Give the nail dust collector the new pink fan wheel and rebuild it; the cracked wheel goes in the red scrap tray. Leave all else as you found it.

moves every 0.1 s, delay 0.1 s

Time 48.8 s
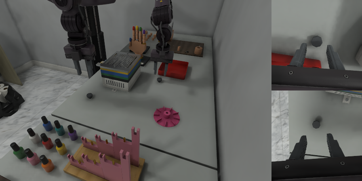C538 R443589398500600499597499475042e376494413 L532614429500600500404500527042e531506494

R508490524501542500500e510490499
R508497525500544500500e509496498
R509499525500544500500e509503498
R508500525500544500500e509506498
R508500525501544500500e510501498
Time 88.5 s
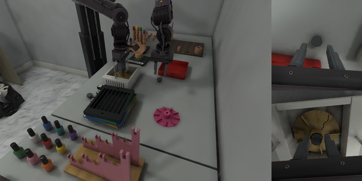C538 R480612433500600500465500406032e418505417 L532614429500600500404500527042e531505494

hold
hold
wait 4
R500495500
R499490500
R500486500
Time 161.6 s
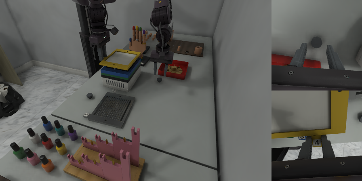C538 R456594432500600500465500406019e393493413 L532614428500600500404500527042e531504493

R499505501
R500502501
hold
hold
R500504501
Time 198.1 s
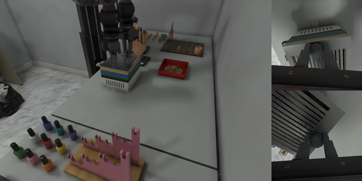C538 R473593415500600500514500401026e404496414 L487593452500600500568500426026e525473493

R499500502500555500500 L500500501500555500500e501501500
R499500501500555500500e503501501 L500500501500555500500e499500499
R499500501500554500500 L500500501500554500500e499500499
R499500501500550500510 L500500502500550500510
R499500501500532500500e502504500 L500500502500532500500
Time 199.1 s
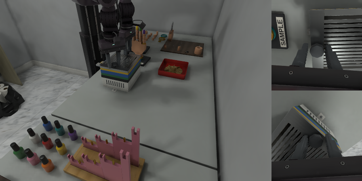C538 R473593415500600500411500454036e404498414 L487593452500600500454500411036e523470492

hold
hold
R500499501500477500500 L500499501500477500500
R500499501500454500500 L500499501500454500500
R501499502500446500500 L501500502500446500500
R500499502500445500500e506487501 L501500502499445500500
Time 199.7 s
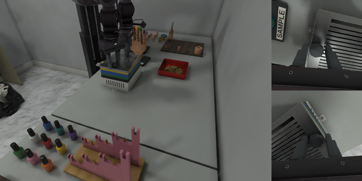C538 R473593415500600500440500420036e405495414 L487593452500600500496500400036e527475493

R500499501500445500500 L500499501499444500500
R500499501500445500500 L499499501500445500500
R499499501500445500500e509489503 L499500501500446500500
R499499501500445500500 L500500501500445500500
R500499501500445500500e508486504 L500499501500445500500e506513502
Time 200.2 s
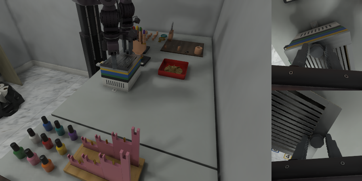C538 R473593414500600500539500408036e407488415 L487593452500600500585500447036e533485495

R500499502500445500500 L500499501500445500500
R500499501500445500500 L499499502500445500500
R499500501500445500500e505494502 L500500501500445499500
R500499501500445499500 L500500501500445499500
R499500501500445500500e503499501 L499500501500445500500
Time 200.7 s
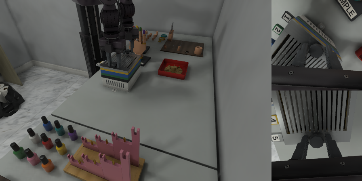C538 R473593415499600500599501488036e410482416 L487593452500600501588500547036e536493497

R500499501500445500500e502504500 L499499501500445500500
R500499501500445500500e501502500 L500499501500445500500e501506501
R500499501500445500500e501501500 L500499501499446499500e499500500
R499499502500445500500e502501500 L500500501500446499500e499498499
R499499501500446500500e502501500 L499500501500445500500e500500499
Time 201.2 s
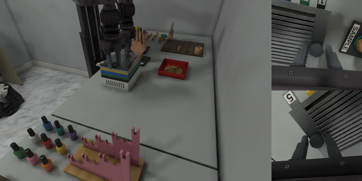C538 R473593415499600500560500580036e410482416 L487593452500600500505500600036e537496498

R500499501500445500500e501502500 L499499501500444500500e500502500
R500500501500445500500 L500499501500445500500e500501500
R500499501500445500500e502501500 L500499501500446500500e501503499
R500499501500445500500e499503499 L500499502500445500500e500499499
R499500501500446500500e501503500 L500500502500445500500e500501500
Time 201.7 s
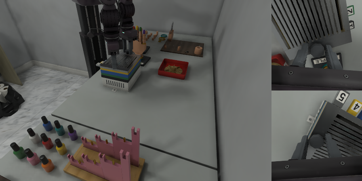C538 R473593415500600500461500592036e410482416 L487593452500600500416500554036e537496498

R499499501500446500500e502503500 L499500501500446500500
R499499501500450500464 L499500501500450500464
R500499501500468500500 L500499501500468500500
R500499502500488500500e502503500 L500499501500488500500
L500499501
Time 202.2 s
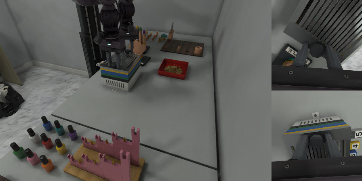C538 R473593414500600500407500537036e410481416 L487593452500600500403500477036e538500499

hold
hold
hold
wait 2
R499499500500523500500 L500500502500523499500
R499499500500546500500 L500500502500546499500e497488497
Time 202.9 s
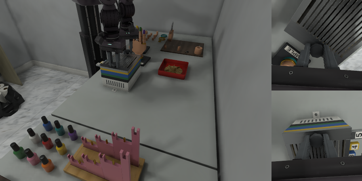C538 R473593415500600500413500548026e410483416 L487593452500600500401500490026e538499499

R498499500500555500500 L500500502500555500500
R498499500500556500500 L500500502500556500500
R498499501500556501500 L501500502500556500500e497485497
R498499501500556501500e496514498 L501500502500556500500
R498500501500555500500 L501500502500556500500
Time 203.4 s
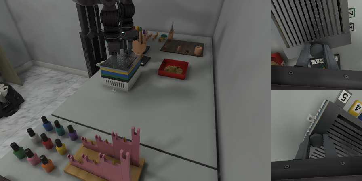C538 R473593415500600500498500600026e406491414 L487593452500600500441500581026e536491497

R497500502500555501500 L501500502500555500500
R497500502500556501500 L501500502500555500500
R498500502500556500500 L501500502500556500500e491482495
R498500502500555500500e501503500 L501500501500556500500
R498500503501555500500 L501500501499556500500
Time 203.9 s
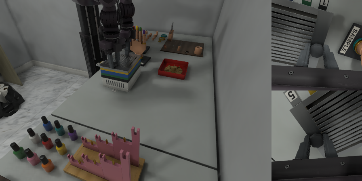C538 R473593414500600500585500553026e405496414 L487593452500600501540500592026e532483495

R498500503501556500500e501501500 L501500501499556500500
R498500503501556500500e502500500 L501500501499556500500e495491498
R499500503500555500500e503499500 L501500501499555500500e488485496
R499500503500555500500e502502500 L501500501499556500500
R499500503500556500500e501504500 L500500501499556500500e490489497
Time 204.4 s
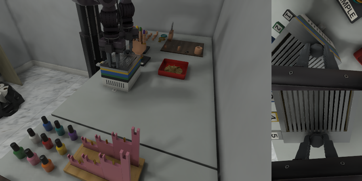C538 R473593414500600500588500453026e404496414 L487593452500600501599500512026e526474493

R499500503500556500500e502501500 L500500501500556500500e495496498
R500500503500555500500e501501500 L500500501500555500500e499501499
R500500502500555500500e502500500 L500500501500555500500e499500499
R500500502500555500500 L500500501500555500500e499500499
R500500502500555500500 L500500501500555500500e502503500
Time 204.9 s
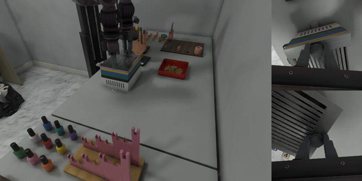C538 R473593415500600500504500400026e404497414 L487593452500600500560500420026e525472492

R500500502500555500500e500509500 L500500501500555500500e499501499
R500500501500555500500e502501500 L500500501500555500500e499500499
R500500501500555500500 L500500501500555500500e500501499
R500500501499550500510 L500500502500550500510e499500499
R500500500499532500500 L500500502500531500500
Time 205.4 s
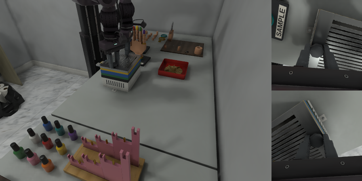C538 R473593415500600500417500444026e403500414 L487593452500600500464500407026e524472492

R500500500500512500500 L500500502500512500500
L500500501500503500500
R500499502500500500500
hold
hold
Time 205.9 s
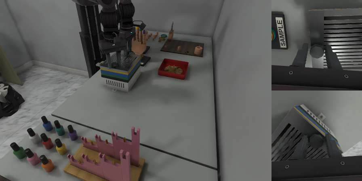C538 R473593415500600500411500454036e403501414 L487594452500600500454500411036e524472492

hold
hold
R500500501500477500500 L500499501500477500500
R500500501500454500500e507489500 L500499501500454500500
R500499501500445500500e509478501 L501500501500445500500
R501498501500445500500 L501499502499445500500
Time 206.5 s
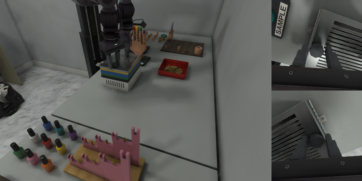C538 R473594415500600500449500414036e405496414 L487593452500600500507500400036e528477493

R500498502500445500500e508485502 L500499502499445500500
R499500502500445500500 L499500502500445500500
R499499501500445499500 L499500501500445500500
R499499501500445500500 L500500501500445500500
R500499501500445500500 L500499501500445500500
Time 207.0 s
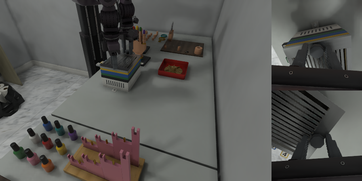C538 R473593415500600500549500413036e407489414 L487593452500600500590500456036e534486496

R500499501500445500500 L500499501500445500500e504514502
R500499502500445500500 L500499501500446500500
R500499502500446500500e511485505 L500499501500446500500
R500499501500445499500e507491503 L500500502500445499500
R500499501500445499500e501501500 L499500502500445499500
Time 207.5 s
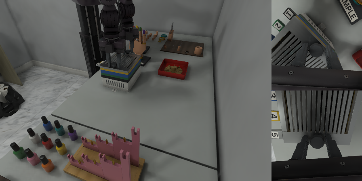C538 R473593415500600501600500498036e410482416 L487593452500600500583500555036e537494497

R499500501500446500500e502504500 L499499501500445500500e501512502
R499499501500445500500e503499501 L500499500500445500500e500503501
R500499501500445500500e502502500 L500499500499445500500
R500499501500446500500 L499500502500446500500e500500500
R499499501500446500500e501501500 L500500502500446500500e500500498
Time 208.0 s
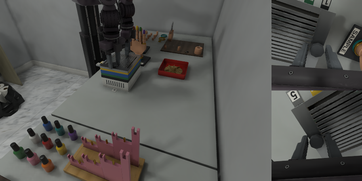C538 R473593415499600501552500585036e411482416 L487593452500600500494500600036e538497498

R499499501500450500464e501502500 L500499501500450499464e498501499
R499500501500468500500 L499499501500468500500
R500499501500488499500 L499499501500488500500
R500499501
R500499501500500500500
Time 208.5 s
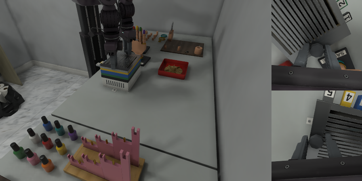C538 R473593415500600500506500600027e410482416 L487593452500600500448500585026e538497498

hold
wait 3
R500499502500522500500 L500499501500522500500
R500499502500545500500 L500500501500545500500e496487496
R500499501500553500500 L500500501500552500500
R500499501500553500500 L500500501500553500500
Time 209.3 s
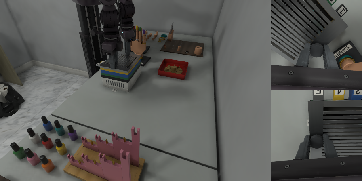C538 R473593415500600500547500588026e408486415 L487593452500600500488500599026e536493497

R500500501500553500500 L500500501500553500500
R500500501500553500500 L500500502500553500500e494484496
R499500501500553500500 L500500502500553500500
R499500501500553500500 L500500502500553500500
R499500501500553501500 L500500502500553500500
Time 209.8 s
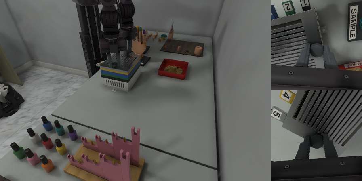C538 R473593415500600500600500508026e405494414 L487593452500600500577500563026e533485495

R499500501500553501500e500510500 L500500502500553500500e490484495
R499500501500553500500e501504500 L500500502500553500500
R499500501500553500500e502502500 L500500502500553500500
R498500501500554501500 L501500502500553500500
R498500501500554501500 L501500502500553500500
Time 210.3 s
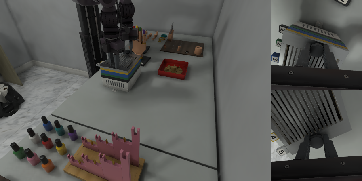C538 R473593415500600500560500420026e404498414 L487593452500600500595500468026e528476493

R498500501500553500500e501504500 L501500502500553500500
R498500501500553500500e503498500 L501500502500553500500e493492498
R498500501500553501500e503501501 L501500502500554499500e499501499
R498500502501553501500e503500501 L501500502500554499500e498502498
R498500502500554501500 L501500502500553500500e500502499
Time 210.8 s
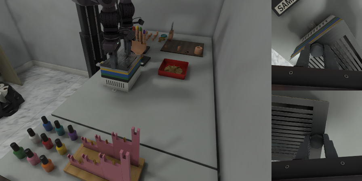C538 R473593414500600500465500406026e404499414 L487593452500600500524500403026e525472492

R499500502500551500500 L500500501500550500500
R500500501500532500500 L500500502500532500500
R499500501500512500500 L500500502500513500500e499501499
L499500502
hold
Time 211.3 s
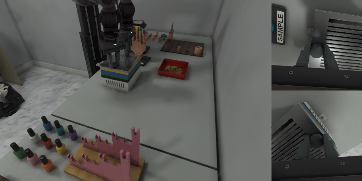C538 R473593415500600500420500440026e403501414 L487593452500600500468500405026e524471492

R500500500500502500514 L499500502500501500514
hold
hold
hold
hold
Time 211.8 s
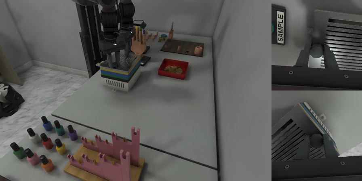C538 R473594414500600500419500442039e403501414 L487594452500600500467500406040e524472492

R500499502
R500497502 L500497501
R500487502e504487499 L500488501
R500477502500499500540e502477500 L500478501500500500540
R498474503500498500540e500475500 L502476501500499500540
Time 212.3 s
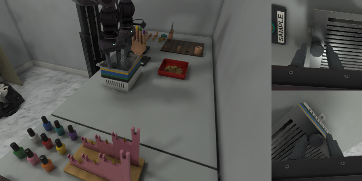C538 R473590414500600500419500442040e403496413 L487590452500600500467500406040e524468494

R494477503500496500540e499477501 L505478500500499500540
R488483504500491500540e494478501 L513482497500498500540
R484487505500487500534e489479501 L522484494500496500534
R481488506500485500500 L531483491500495500500
R479487507500484500500 L537480489500494500500
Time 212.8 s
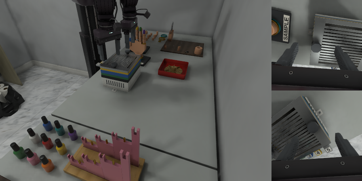C538 R467580416500600500429500430090e397484414 L495580450500600500471500404080e528462500

R478487507500483500500 L540478488500493500500
R478487507500483500500 L539479489500493500500
R478487507500484500500e481487503 L531483491500494500500
R479488507500485501500e485481505 L522488494500496500500e504501503
R483490505500487500500e488486505 L511493497e503504500
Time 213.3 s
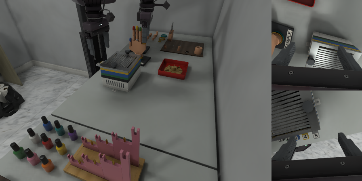C538 R455574419501600500454500411090e385478415 L514569443500600500483500402089e532459507

R488493504500490500500 L503498500
R493496503
hold
R500499501
hold
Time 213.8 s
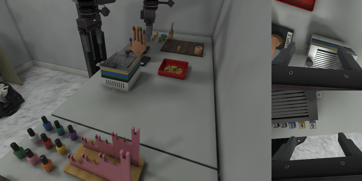C538 R451571420500600500465500406090e381476416 L515568443500600500483500401089e533460507

hold
hold
hold
hold
hold
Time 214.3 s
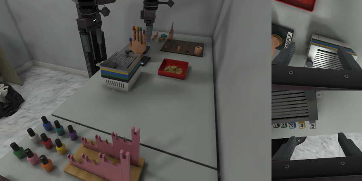C538 R451571420500600500465500406090e381476416 L515568443500600500483500401089e533460507

hold
hold
hold
hold
hold
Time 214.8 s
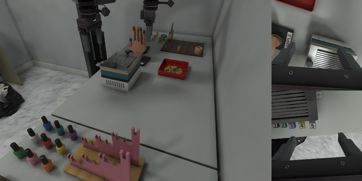C538 R451571420500600500465500406090e381476416 L515568443500600500483500401089e533460507

done
